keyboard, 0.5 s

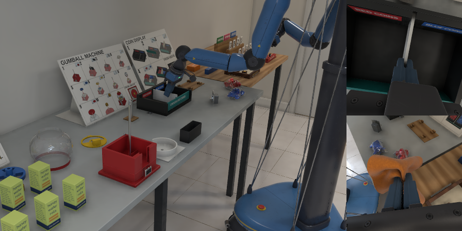R 513 536 2257, -68 61 -42, -59 -10 80, 7. L -2 666 1843, -29 94 17, 49 0 87, 4. Base. Camera 1508, 1 39 92, 100 -4 0

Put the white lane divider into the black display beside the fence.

R> x3 L> z31
